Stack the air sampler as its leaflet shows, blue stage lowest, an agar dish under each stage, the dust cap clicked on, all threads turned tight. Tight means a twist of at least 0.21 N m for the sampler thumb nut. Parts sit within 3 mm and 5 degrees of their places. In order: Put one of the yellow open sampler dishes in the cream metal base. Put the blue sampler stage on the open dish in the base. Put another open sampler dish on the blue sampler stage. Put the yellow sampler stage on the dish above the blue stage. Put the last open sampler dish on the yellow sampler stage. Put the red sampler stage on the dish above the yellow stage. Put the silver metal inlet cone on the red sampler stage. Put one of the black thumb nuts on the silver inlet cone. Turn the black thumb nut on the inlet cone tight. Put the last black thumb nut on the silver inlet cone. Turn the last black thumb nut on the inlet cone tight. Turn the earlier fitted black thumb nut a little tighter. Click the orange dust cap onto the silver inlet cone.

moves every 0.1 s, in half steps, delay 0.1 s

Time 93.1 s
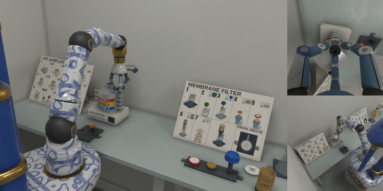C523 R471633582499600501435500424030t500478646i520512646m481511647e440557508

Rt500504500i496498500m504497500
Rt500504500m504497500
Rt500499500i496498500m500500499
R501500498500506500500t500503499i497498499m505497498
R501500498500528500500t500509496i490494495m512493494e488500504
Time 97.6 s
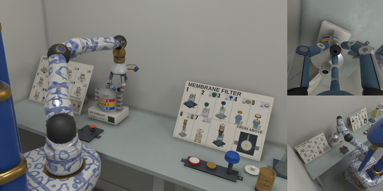C523 R470633582499600501456501410035t500475646i522512646m478512647e411574526

R501500498499398497500e512482486
R500498500501390498500
R498498499500388500500
R502500501499388497500
R500500500501388498500e516482484
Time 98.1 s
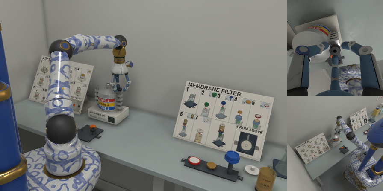C523 R471633582500600501551501414036t500474646i522513646m478513647e416568522

R500500500500388500500
R500500500498388499500
R500498500499388497500
R500498500501390498500
R501500498500390500500e519486486
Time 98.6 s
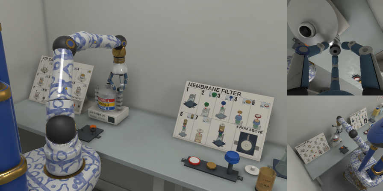C523 R471633582500600501600500500036t500474646i522513646m478513647e421563517

R500500500500388500500
R500500500500388500500
R500500500501388498500
R500500500499388497500
R500500500499388497500e514494493
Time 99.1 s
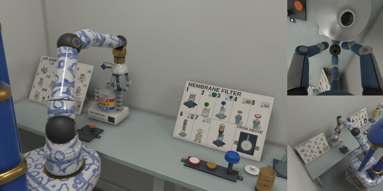C523 R470633582500600501551499586036t500474646i522513646m478513647e427560514

R500498500500390500500
R500500500500390500500
R500500500498388499500
R500500500499388497500
R500498500501388498500e513494492
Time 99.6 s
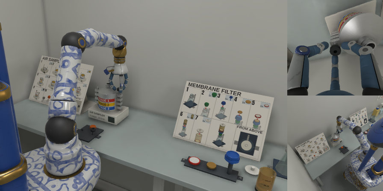C523 R471633582500600501452499588036t500474646i522513646m478513647e432559511

R501500498500388500500
R500500500500388500500
R500500500501388498500
R498498499501388498500
R498500499499390497500
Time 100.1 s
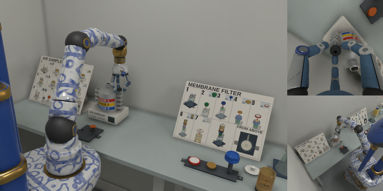C523 R470633582499600501400499503036t500474646i522513646m478513647e437557509

R500500500499390497500e511500495
R500500500501392498500t500502500i498499500m503499500
R500500500500406500500t500505500i496498500m505498500
R501500498500428500500
R500500500500458500500t500505500i496498500m505497500
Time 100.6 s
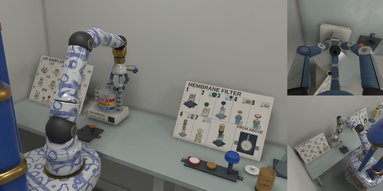C523 R471633582499600501435500424028t500478646i519511646m481511647e440557508

Rt500505500i496498500m505497500
Rt500505500i496498500m500500499
Rt500501500i499499500m503499499
R500500500500506500500t500506497i492495496m510494495
R500500500500528500500t500510495i487492493m516491492
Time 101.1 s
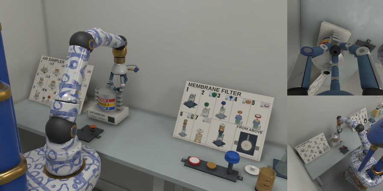C523 R471633582499600501439500421024t500481647i517510647m482510647e440557508

R500500500500556500500
R500498500500582500500
R501498498499602502500t500510495i486493492m514491492e480500508
R501498498501610503500t500512494i484492491m516490491
R500498500502612501500t500513493i482492490m518489489
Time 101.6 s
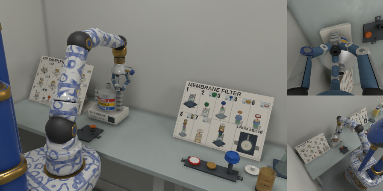C523 R471633582499600501401499486022t500482646i517509646m484510646e437557509

R500498500500612500500t500514493i481491490m519488489
R500498500499612502500
R500498500501612503500t500513494
R500498500501612503500e479506510
R500498500499612502500
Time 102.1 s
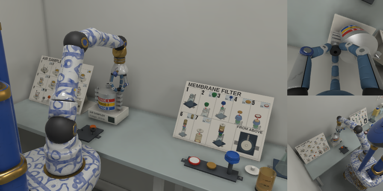C523 R471634582499600501438498578022t500482646i517509646m484510646e433558511

R500498500499612502500
R500498500500612500500
R500498500500612500500
R500496500501612503500e478508511
R501498498501612503500i481492489
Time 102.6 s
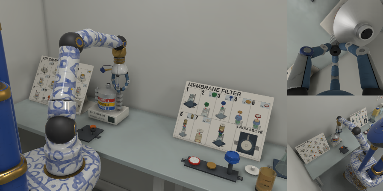C523 R470634582499600501536499593022t500482646i517509646m484509646e427560514

R500498500500610500500
R501496498500612500500
R501496498502612501500
R501496498502612501500e478514514
R501496498501612503500
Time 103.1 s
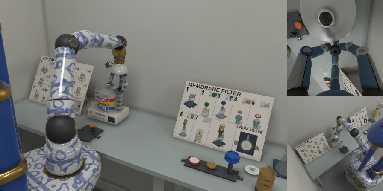C523 R470634582499600501599500517022t500482646i517509646m484509646e422563517

R500496500499612502500
R500496500500612500500
R501496498500612500500i480493489m518489490e477518516
R501496498502612501500
R501496498502612501500
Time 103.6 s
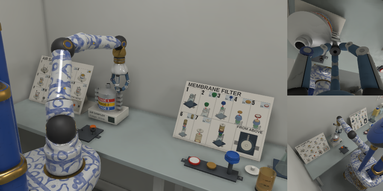C523 R470634582499600501565501424022t500482646i516510646m483509647e417568521

R501496498502610501500
R500496500499610502500e479524520
R500496500499612502500
R498496499500610500500t500511495i486494493m515492492
R499496497500594500500t500503499i495498498m505497498
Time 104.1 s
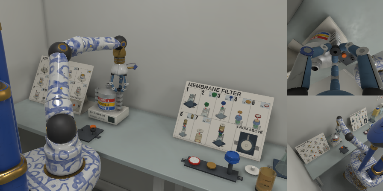C523 R471634582499600501468501405022t500482646i516510646m483509647e412573526

R499496497500572500500t500499500i501500500m499500500e489520512
R501496498500540500500t500499500i501501500m499500500
R500498500500514500500t500498500i501501500m499500500
R500498500t500498499i501502499m498501499
Rt500495499i504502499m495503499
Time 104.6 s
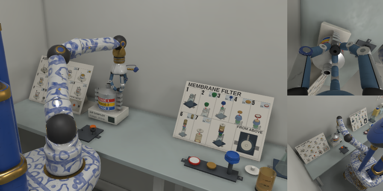C523 R471634582500600501438500421027t500479647i518511646m481510647e410576528

Rt500496500i504502500
Rm497502500
R500498500t500497500i503502501m497502500
R500482500t500496500i504502500m497502500
R499466497498496499500i503501500m498502500
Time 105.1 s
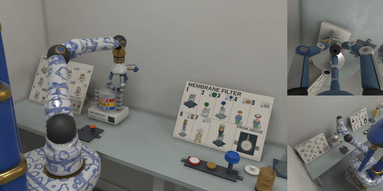C523 R470632582500600501439501421039t500473646i523514646m476513646e411576527

R493454486498478499500i502501500
R482454473498454499500
R473472462499430502500
R470498455499412502500
R472516456498406499500e477458445
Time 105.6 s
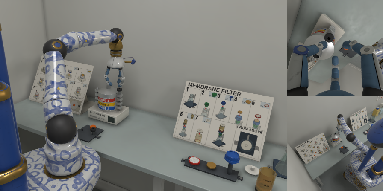C523 R465624575499600500483500401042t500471646i525515646m475514646e408566517

R472522456498404499500e483462447
R472524459498404499500
R474526460498404499500
R474530463498404499500
R476532464499404502500
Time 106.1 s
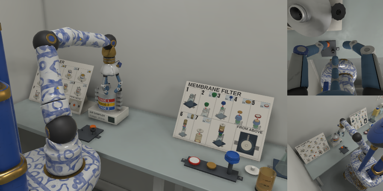C523 R458632564500600500566500425042t500471646i525515646m475514646e407555502

R477532463499404502500
R474534463500404500500
R474536463498404499500e524476454
R476538464498404499500e525482459
R478540465500406500500e529484461
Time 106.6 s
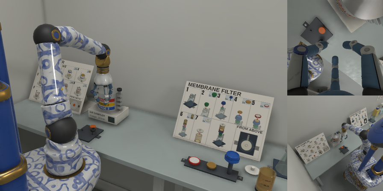C523 R452641554500600500600500505042t500471646i525515646m475515646e415548488

R478540465500406500500e530486467
R476542464500404500500e525490474
R476544464500404500500
R476544467498404499500
R478546468498404499500
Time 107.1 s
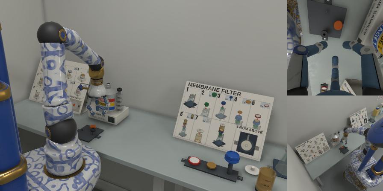C523 R445653545500600500559500581042t500471646i525515646m475515646e421545481

R478550468500406500500
R481550470499410502500
R486542478499430502500
R492532487500454500500
R497516493500478500500
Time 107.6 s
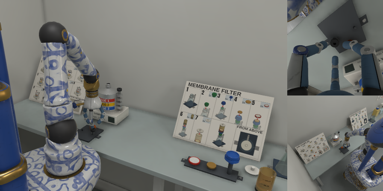C523 R441665538500600500493500600042t500471646i525515646m475515646e421546483

hold
R500500500
R500500500500500500500
hold
R500500500t500502500i499499500m501499500
R500508500t500503499i497498499m504498499
R500516500t500502500i499499500m501499500
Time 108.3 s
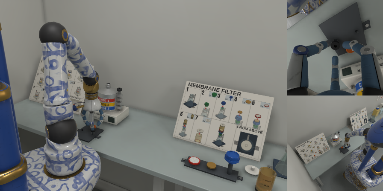C523 R441666538500600500490500600040t500472646i524514646m476514646e421546484

R499518502t500503499i496498499m504498499
R500518500t500506498i492496497m508495497
R500518500t500503501i497498501m503498501
R500516500t500502501m502499501
Rt500501502i500500502m500500502
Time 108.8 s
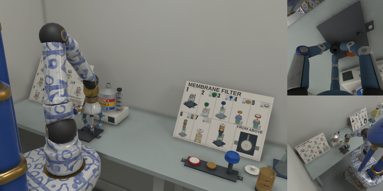C523 R441671538500600500490500600029t500477646i519511646m481511646e419548489

Rt500502499i498499499m503499499
Rt500507497i491495496m509495496
Rt500504500i496498500m504498500
Rt500498501i501501501m499501501
Rt500502499i496497498m505497498
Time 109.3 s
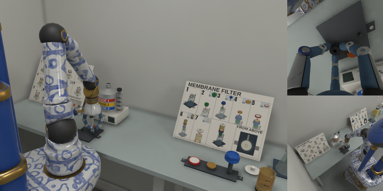C523 R441671538499600500490500600026t500479646i518511647m482510647e419548489

Rt500508496i489493494m512493494
Rt500512494i485491491m515491491
Rt500511495i486493492m514492492
Ri486493493
Rm513493493
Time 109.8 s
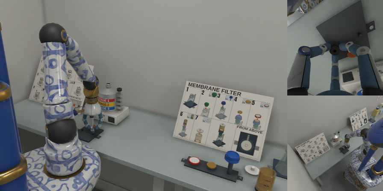C523 R441671538500600500490500600022t500480645i517510645m485509645e419548489

hold
R500500500
hold
R500490500
R500474500
R499454509500492500500
R499434526500476500500
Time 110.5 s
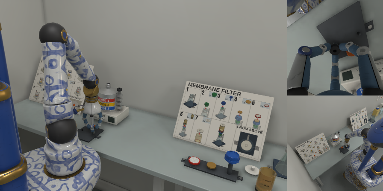C523 R441668539500600500489500599022t500480645i517510645m485509645e421546485

R497422547498454499500
R497418561498432499500e497500498
R498418571500418500500e489504517
R498422578500410500500
R498430578500406500500
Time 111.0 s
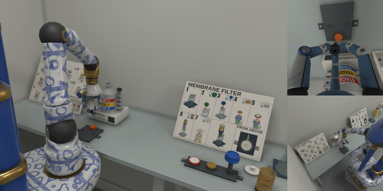C523 R440647553500600500439500579022t500480645i517510645m485509645e421546485

R497438575500404500500
R496442573500404500500
R498448571501404498500
R498454571501404498500e495522550
R496458570500404500500e497526554
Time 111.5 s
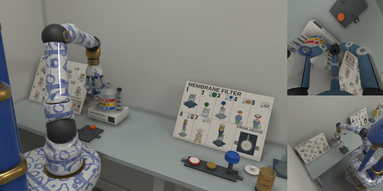C523 R439631573500600500400500503022t500480645i517510645m485509645e419551497

R496462570500404500500e505530557
R498468571500404500500e511532558
R498478571500406500500e513536562
R498492571500408500500e517542565
R497506558502424501500e516538552
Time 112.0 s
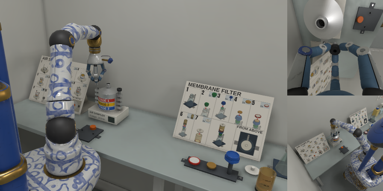C523 R438622591501600499434500425022t500480645i517510645m485509645e422561514

R497516537502448501500
R499516516502472501500
R501508506
hold
hold
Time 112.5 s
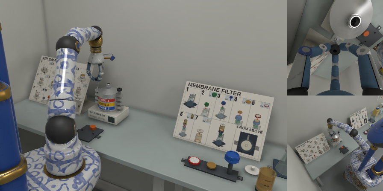C523 R438625598500600500463500407022t500480645i517510645m485509645e424564519

hold
R500502500501500498500
R501506498
R499508497501500498500
R501508498502500497500
R501510498
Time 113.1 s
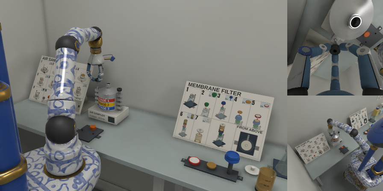C523 R438627598501600501463501407022t500480645i517510645m485509645e423563518

R501510498
R500510500
R500508500
R500508500
R500510500
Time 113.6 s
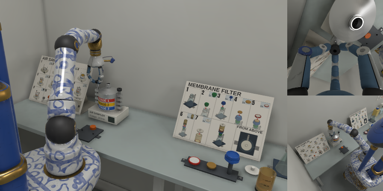C523 R438629598502600501463502407022t500480645i517510645m485509645e423563517

R500510500
R500510500
R500510500
R500510500
R500506500
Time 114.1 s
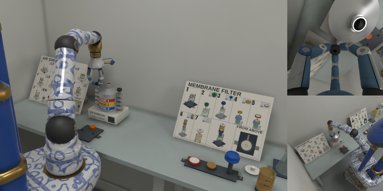C523 R438632598502600501463502407022t500480645i517510645m485509645e423563518

R500500500
hold
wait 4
R500500500502528501500
R500500500502558501500
R501500498502584501500
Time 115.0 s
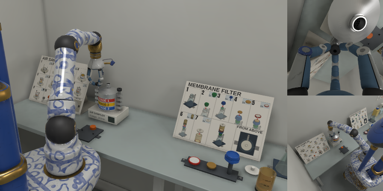C523 R438632598502600502450502413022t500480645i517509645m485509645e422563518

R501500498503602502500
R501500498503610502500e478506504
R501500498502612501500
R501500498502612501500
R499500497503612502500
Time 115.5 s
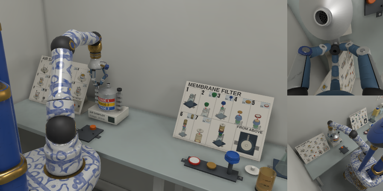C523 R438632598502600502401502490022t500480645i517509645m485509645e417565519

R499500497503612502500e478508504
R499500497502612504500
R499500497502612504500
R499500497503612502500i488492494
R499500497503612502500e476512508
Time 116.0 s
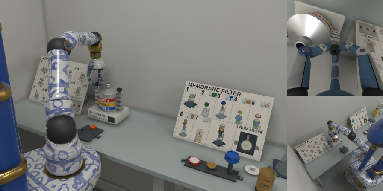C523 R438633598502600502441500581022t500481645i516510645m484510646e412567520

R498498499503612502500
R498498499503610502500
R498500499503610502500
R498500499502612504500e477514509
R498498499502612504500
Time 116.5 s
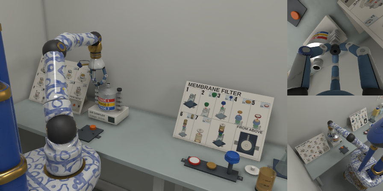C523 R438633598502600502539498592022t500481645i517510646m484510646e407571522

R498498499503612502500i486491492m513491492
R498498499503612502500e478518507
R498498499503612502500
R498498499503612502500
R498498499503612502500
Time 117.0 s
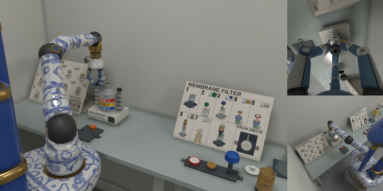C523 R438633598502600502599498513022t500481645i517510646m485510645e402575524

R498498499503612502500e482522509
R498498499503612502500
R497498501503612502500i485492492m511491493
R498498499503612502500
R498498499503612502500e487522513
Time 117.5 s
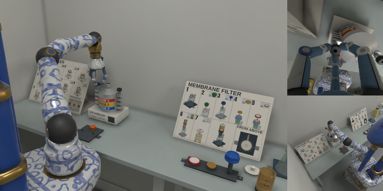C523 R438633598502600502562501421022t500481645i517510646m485510645e398580526

R498498499503612502500
R500498500503608502500t500507497i488494494m508493496
R500498500501592503500t500502499i496498498m503498499
R500498500501572503500t500499500i500501500m500501500e496516509
R500498500502542501500i501501500m499501500
